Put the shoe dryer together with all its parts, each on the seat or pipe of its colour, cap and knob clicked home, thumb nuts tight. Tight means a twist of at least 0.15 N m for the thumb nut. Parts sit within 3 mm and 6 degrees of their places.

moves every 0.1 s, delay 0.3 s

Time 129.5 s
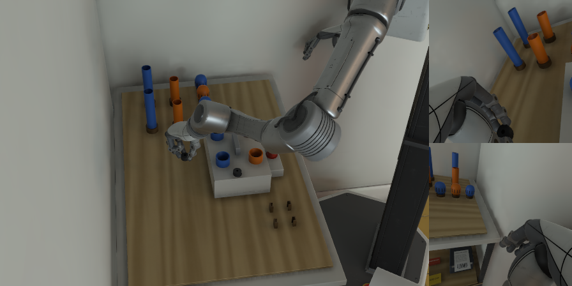C543 R592800672483594472413499549104t509490633i525612635m507613635r489613631e708741656 L478798556500600500581500442015t516467634i526437636m506436635r489455563e550712478

L531486537t501483495
L531488538t501484495e496520519
L531493537t501484495e496523522
L529499536t501483495
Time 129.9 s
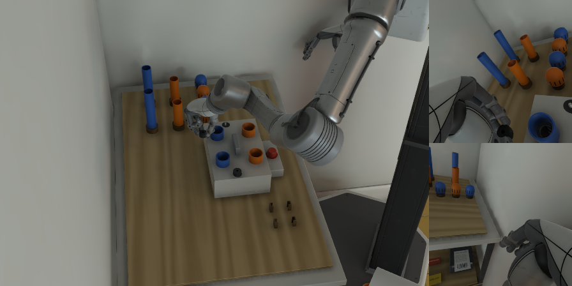C543 R592800672483594472413499549104t509490633i525612635m507613635r489613631e708741656 L491791573500600500581500442015t516467634i525437636m507436635r489454561e553718480

L524508529t501484495
L515517518t501484495
L508517507t501484495
L503509501t501484495
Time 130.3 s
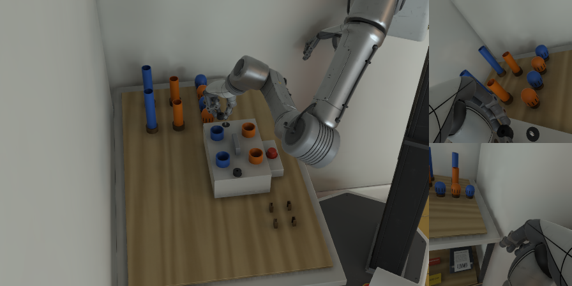C543 R592800672483594472413499549104t509490633i525612635m507613635r489613631e708740656 L503788589500600500581500442015t516467634i525437636m507436635r489454561e553728488

Lt501484495i499510496
Lt501484495
Lt501484495
L500504499501500500500t501483495i498509497
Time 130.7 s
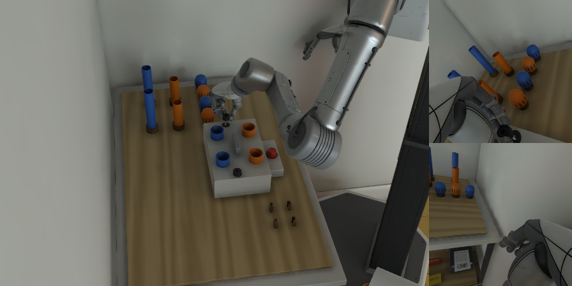C543 R592800672483594472413499549104t509490633i525612635m507613635r489613631e708740656 L506794593500600500581500441015t516467634i525437636m507436635r489454561e556734493

L499511499502500499500t501483495
L499514499t501483495
L500512499t501483495
L501508499t501483495
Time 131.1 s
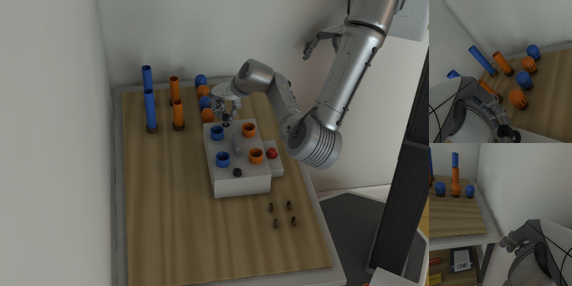C543 R592800672483594472413499549104t509490633i525612635m507613635r489613631e708740656 L506795593500600501581500441014t516467634i526437635m507436635r489454561e556735493

Lt501483495
Lt501483495
Lt501483495
Lt501483495
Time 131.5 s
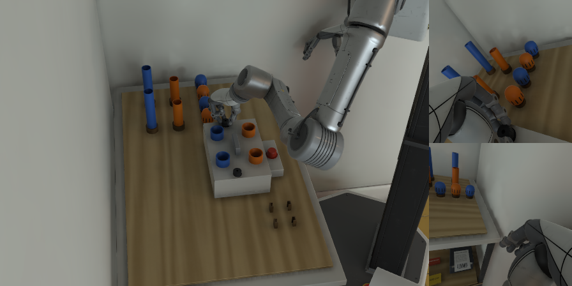C543 R592800672483594472413499549104t509490633i525612635m507613635r489613631e708740656 L506799593501600502581500441015t516467634i526437635m507436635r489454561e557736494

Lt500492498i499505499m500504499
Lt500499500i500501500m500501500
L500500499t500501500i500499500m500499500
hold
Lt500500499i500499500m500499500
Lt500501500i500499500m500498500
Lt499504500i500494500m500494500
Lt499505500i499491500m500494500r500502505
Lt499503500i499493500m500495500r500503507
Lt500500501r500502508
Lt500498500r500500506
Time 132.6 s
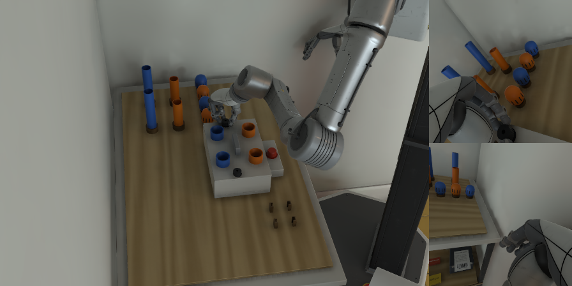C543 R592800672483594472413499549104t509490633i525612635m507613635r489613631e708740656 L506799593501600502581500441021t515471634i527434636m507432635r489454561e557736494

hold
L502499502t500498500r500500502
L503499509t500499500
L498499504
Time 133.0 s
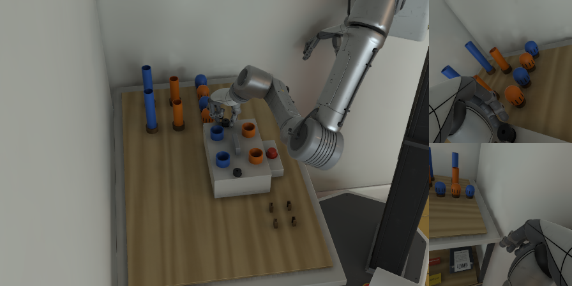C543 R592800672483594472413499549104t509490633i525612635m507613635r489613631e708740656 L506799593501600502581500441030t515473635i526427636m507427635r489457569e557736494

L489500488e491491496
L489500477
L497500475
L512500492
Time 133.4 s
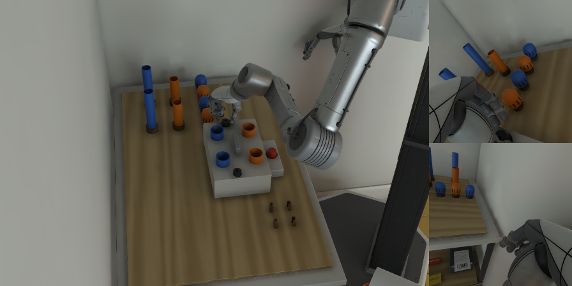C543 R592800672483594472413499549104t509490633i525612635m507613635r489613631e708740656 L506799595501600502581500441029t515472634i526427636m507427635r489457571e557737496

L525500519
L520499530
L501500519i500504499
L485500499i500501500
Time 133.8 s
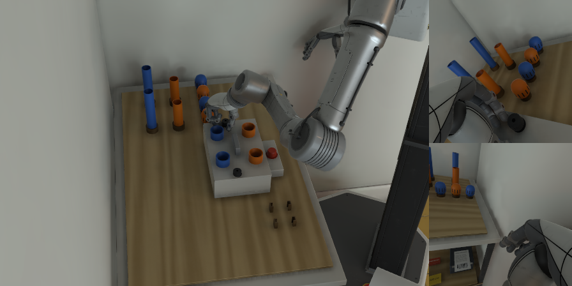C543 R592800672483594472413499549104t509490633i525612635m507613635r489613631e708740656 L505799588501600502581500441028t515472634i525427636m507427635r489457571e558733490

L479501481
L485501474e493485486
L498500475
L514500493
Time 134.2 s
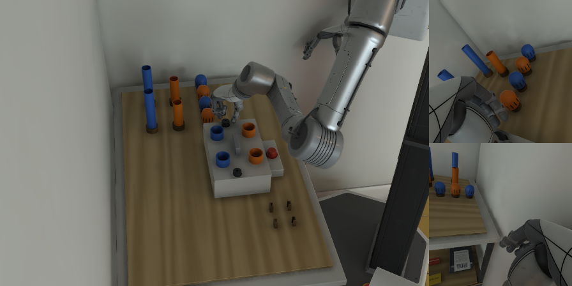C543 R592800673483594472413499549104t509490633i525612635m507613635r489613631e708740656 L506799595501600502581500441029t515473634i525428636m507427635r489457571e557736495

L526499521
L520499530
L500500519i500504499
L484501499i500501499m500503499
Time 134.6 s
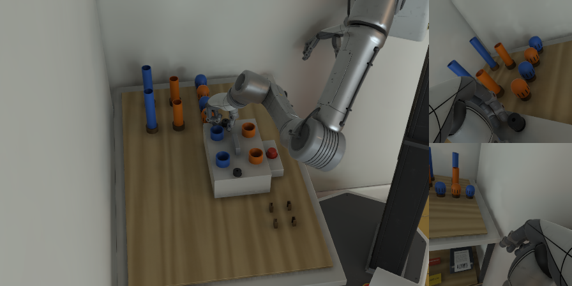C543 R592800672483594472413499549104t509490633i525612635m507613635r489613631e708740656 L505799588501600502581500441029t515472634i525427636m507427635r489457571e558733490

L479501481m500501500
L486501474
L498500475e501487485
L513500493
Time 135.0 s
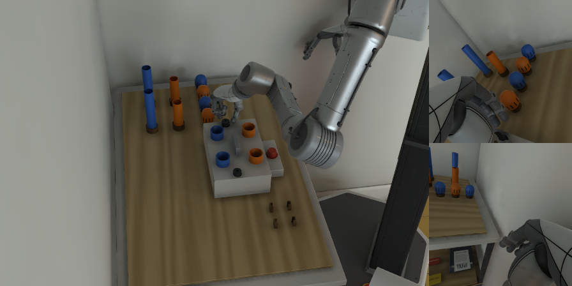C543 R592800673483594472413499549104t509490633i525612635m507613635r489613631e708740656 L507799596501600501581500441028t515471634i525428635m507427635r489457571e557738496

L526499521
L520499530
L501500519i500503500
L485501500
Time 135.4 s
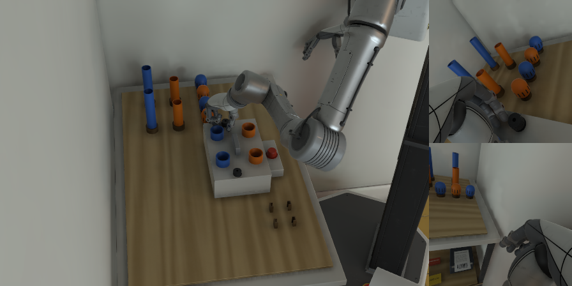C543 R592800672483594472413499549104t509490633i525612635m507613635r489613631e708740656 L505799588501600502581500441028t515472634i525427635m507428635r489457571e558733490

L479501482
L486501474
L498500475e501487484
L513500492
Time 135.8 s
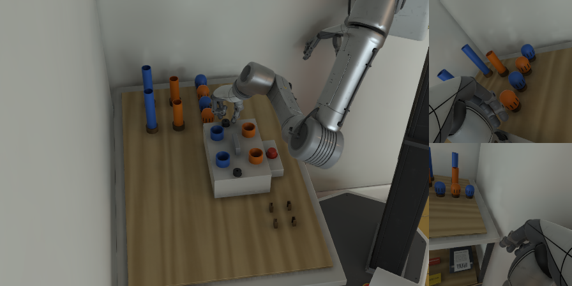C543 R592800673483594472413499549104t509490633i525612635m507613635r489613631e708740656 L507799596501600501581500441028t515471634i526427635m507427636r489457571e557738496

L525499520
L520499530
L501500519
L485501500
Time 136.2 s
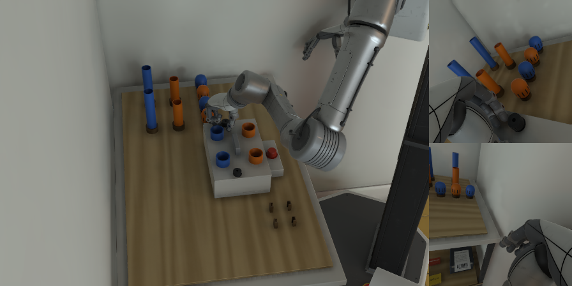C543 R592800672483594472413499549104t509490633i525612635m507613635r489613631e708740656 L506799589501600502581500442029t515472634i525425636m507427636r489457571e559736493

L479501482
L486501474
L498500475
L513500493e505499495
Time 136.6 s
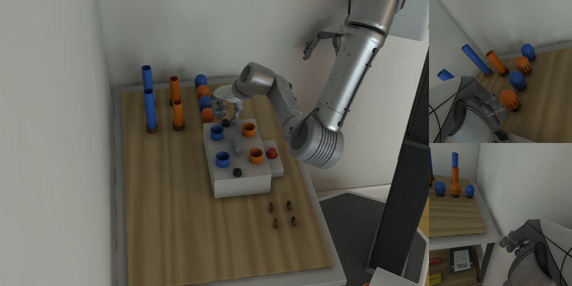C543 R592800673483594472413499549104t509490633i525612635m507613635r489613631e708740656 L507799596501600501581500442028t515472634i526427636m507427636r489457571e557738496

L525499520e504515515
L520499530e499520524
L501500519
L485501499
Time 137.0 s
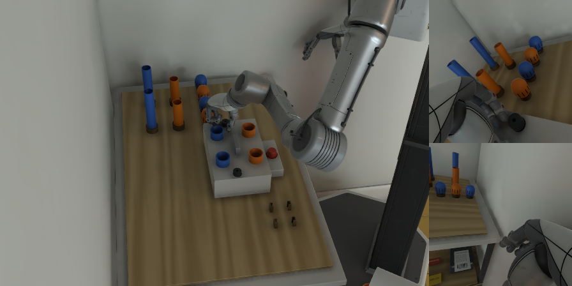C543 R592800672483594472413499549104t509490633i525612635m507613635r489613631e708740656 L505800588501600502581500441028t515472634i525427636m507427636r489457571e559734491

L480501481
L487500474
L497500476
L511500495
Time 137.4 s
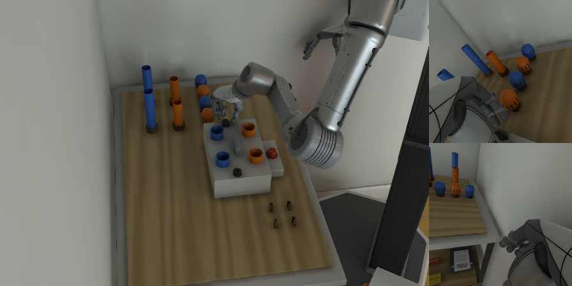C543 R592800673483594472413499549104t509490633i525612635m507613635r489613631e708740656 L507800596501600501581500441028t515472634i526427636m507427636r489457571e557738496

L524499521
L520499529
L502500517
L487501498e486496504
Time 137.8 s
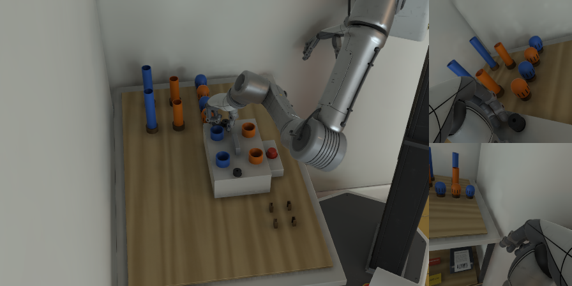C543 R592800672483594472413499549104t509490633i525612635m507613635r489613631e708740656 L505800588501600502581500441028t515472634i525427636m507427636r489457571e559734491

L480501481
L486501475
L497500477
L512500494
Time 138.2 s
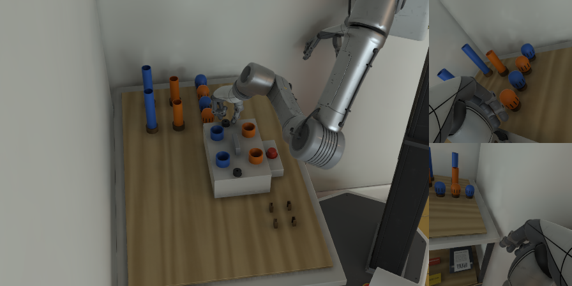C543 R592800673483594472413499549104t509490633i525612635m507613635r489613631e708740656 L507800596501600502581500441028t515472634i526427636m507427636r489457571e558738496

L524499521
L520499530
L502500518
L487501498
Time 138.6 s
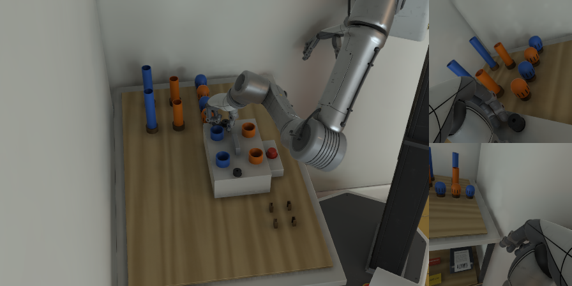C543 R592800672483594472413499549104t509490633i525612635m507613635r489613631e708740656 L505800588501600502581500441028t515472634i525427636m507427636r489457571e559734491

L480501481e487487492
L486501474
L496500476
L511500495
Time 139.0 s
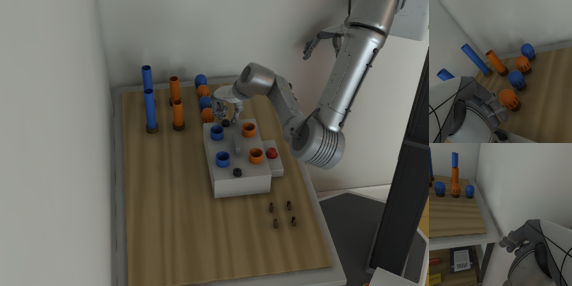C543 R592800673483594472413499549104t509490633i525612635m507613635r489613631e708740656 L507800596501600501581500441028t515472634i526427636m507427636r489457571e558739497

L524499521
L520499525
L501501506
L490502492
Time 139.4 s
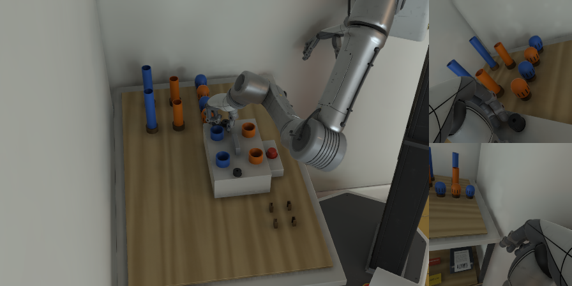C543 R592800672483594472413499549104t509490633i525612635m507613635r489613631e708740656 L505800588501600502581500441028t515472634i525427636m507427636r489457571e559734491

L492501491
hold
hold
hold
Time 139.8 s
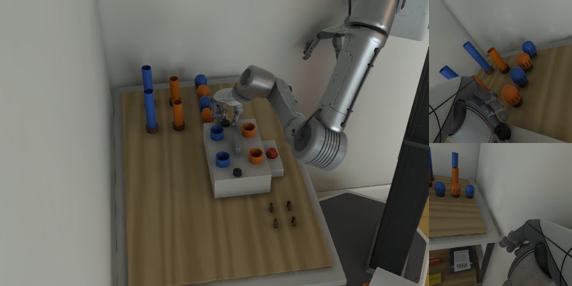C543 R592800673483594472413499549104t509490633i525612635m507613635r489613631e708740656 L507800593501600501581500442028t515472634i525427636m507427636r489457571e559737494

hold
L501500506
L500500511
L493500499
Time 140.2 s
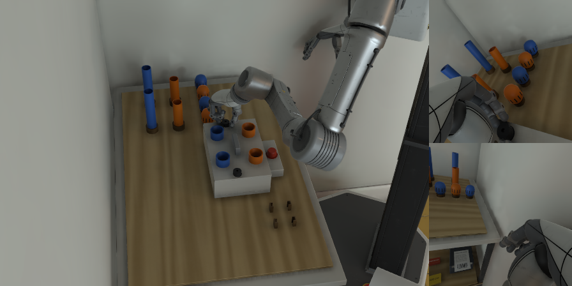C543 R592800672483594472413499549104t509490633i525612635m507613635r489613631e708740656 L507800593501600502581500441028t515472634i525427636m507427636r489457571e559737494

L487501481e491488491
L491501474
L502501481
L518500507
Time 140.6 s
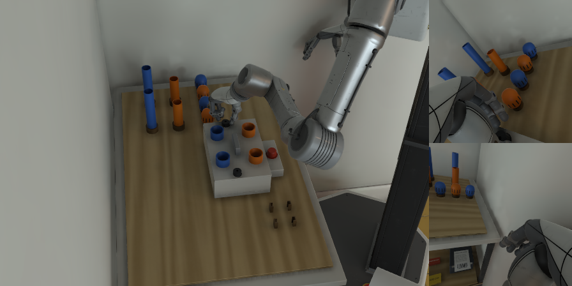C543 R592800673483594472413499549104t509490633i525612635m507613635r489613631e708740656 L506800595501600502581500441029t515473635i525427636m507427636r489457571e558738496

L525499529
L513499526
L494500508
L482500488
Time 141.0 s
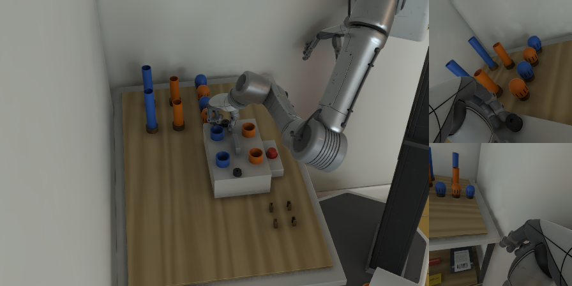C543 R592800672483594472413499549104t509490633i525612635m507613635r489613631e708740656 L506800590501600502581500442029t515472634i525426636m507427636r489457571e559736492

L481501476
L491501475
L503500483
L518499508e503507506
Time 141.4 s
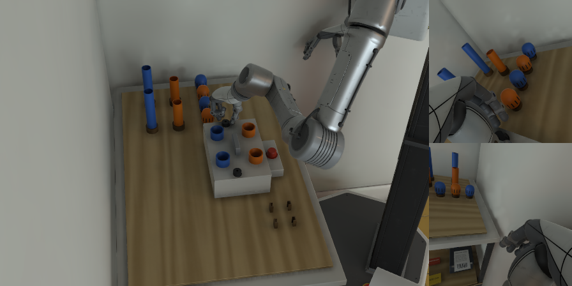C543 R592800673483594472413499549104t509490633i525612635m507613635r489613631e708740656 L506800595501600502581500441028t515472634i526427636m507427636r489457571e558738496

L525499527e502518521
L511500518e498512516
L494502497500497500500e496502505
L490502490500480499500
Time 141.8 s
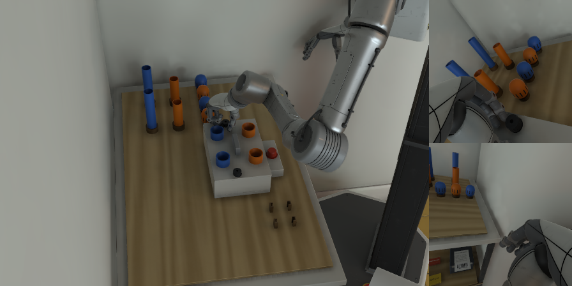C543 R592800672483594472413499549104t509490633i525612635m507613635r489613631e708740656 L506800590501600502581500442029t515472634i525426636m507427636r489457571e559736492

L496501495500465499500
L500499499500473500500
L502499500
hold
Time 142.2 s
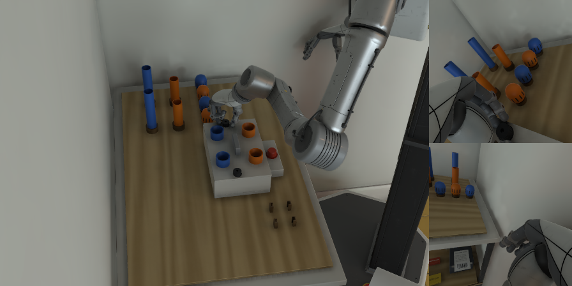C543 R592800672483594472413499549104t509490633i525612635m507613635r489613631e708740656 L506801593502600502588500452028t515472634i526427636m507427636r489457571e562741497

hold
hold
hold
hold
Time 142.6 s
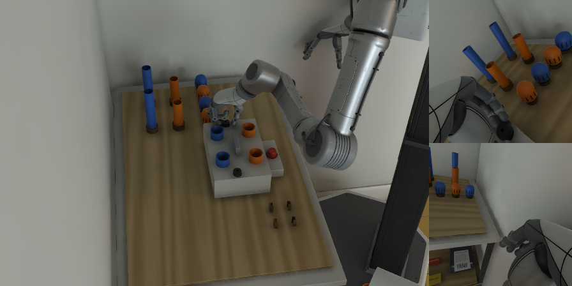C543 R592800673483594472413499549104t509490633i525612635m507613635r489613631e708740656 L507800593501600502597499474028t515472634i525427636m507428635r489457571e568747503

L501499500
L500500500
hold
hold
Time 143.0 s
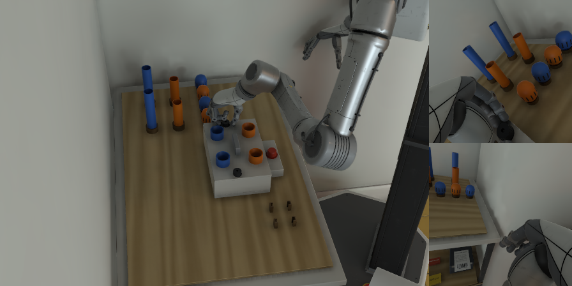C543 R592800672483594472413499549104t509490633i525612635m507613635r489613631e708740656 L506800593501600502597499474028t515472634i526427636m507428635r489457571e568747503

hold
L501500498t501496500i500504500m500504500
L501500497t501495500i500506500m500505500
Lt501495500m500505500
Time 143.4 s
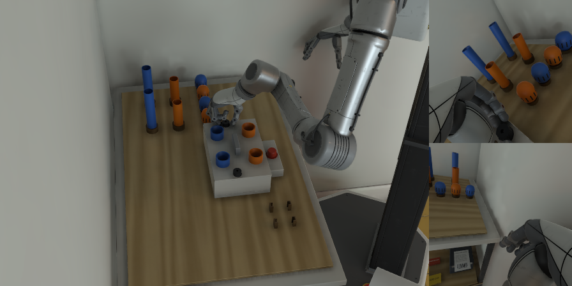C543 R592800672483594472413499549104t509490633i525612635m507613635r489613631e708740656 L506800593501600502597499474028t515472634i526427636m507428635r489457571e568748504

Lt501496500i500506500m500506500
Lt501496500i500504500m500506500
Lt500494498i499504498m500503498
Lt502481493i498509496m499508495r500500498
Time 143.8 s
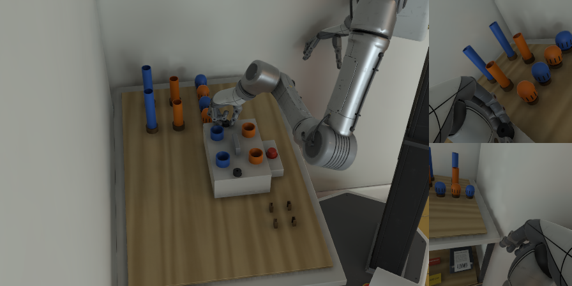C543 R592800672483594472413499549104t509490633i525612635m507613635r489613631e708740656 L506800593501600502597499474018t516467634i526433636m507433636r489457571e568747503

L501500498500502500500t503470487i497514494m499513492r500500497
L501500499500515500500t504468486i497516494m499515493r500500497
L500500499500528501500t503469487i497517494r500500497e471473477
L500499498501534501500t503469487i498517494r500500497
L500499499501536500500t503469487r500500497
